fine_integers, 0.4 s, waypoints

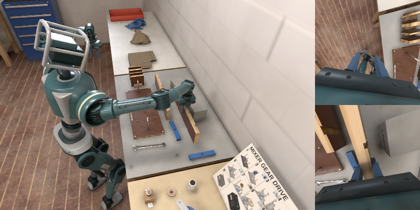R 580 -354 124, 0 0 -100, 87 -50 0, 24. L 382 397 293, 1 1 -100, 56 -83 0, 42. Base. Camera -218 -939 1065, 50 54 -68, 73 -68 1
57974,-35378,12356,-27177,-15740,19,2382,38177,39665,29281,-29985,-9224,-130,4159,0,0,0

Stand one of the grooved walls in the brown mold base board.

55409,-31196,21298,-27162,-15729,-5,117,38117,39705,29285,-29993,-9226,-144,4159,-13,9,-1
